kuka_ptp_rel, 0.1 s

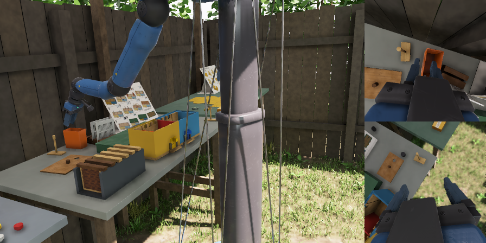R joints 35 7 133 9 -109 -12, 449 -433 304, 50 -17 -85, -31 -95 0, 94. L joints 16 36 59 -9 -68 22, 705 433 148, 39 27 -88, 60 -80 2, 30. Torso joints 786. Base. Camera -885 727 505, 82 -51 -25, -54 -84 -6

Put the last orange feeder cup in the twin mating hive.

L: PTP_REL {A1 0.01, A2 0.32, A3 -2.43, A4 -0.04, A5 2.14, A6 0.10}
